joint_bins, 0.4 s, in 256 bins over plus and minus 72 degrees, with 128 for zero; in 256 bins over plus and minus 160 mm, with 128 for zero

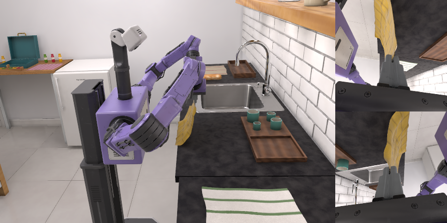R joints 133 53 86 118 -15 -79 1, 352 -36 241, 0 65 -76, -100 0 0, 2. L joints 139 82 79 114 3 -115 -4, 354 243 241, -1 -64 -77, 100 -1 -1, 2. Torso joints 621. Base. Camera 341 -1221 680, -8 92 -38, 100 6 -5

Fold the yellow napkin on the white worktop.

113 119 123 110 120 131 111 1 113 113 122 109 116 142 104 0 128 128 128 128
